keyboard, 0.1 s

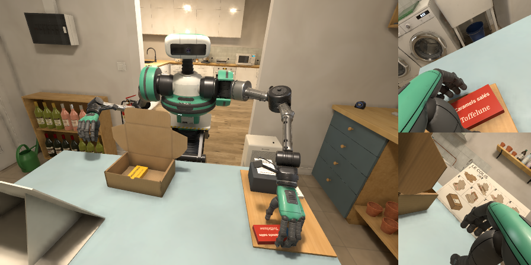R -486 420 777, 12 87 -48, 21 -50 -84, 47, tips 15 16 124, 21 78 125, 4 78 126, -13 78 122, -28 81 109. L 252 503 385, -19 98 -4, -4 4 100, 76, tips 15 -1 124, 21 -92 126, 4 -92 126, -13 -93 122, -27 -90 109. Base. Camera 1341, 2 43 90, 100 -4 0

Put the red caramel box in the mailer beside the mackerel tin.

R> x1 L> f5
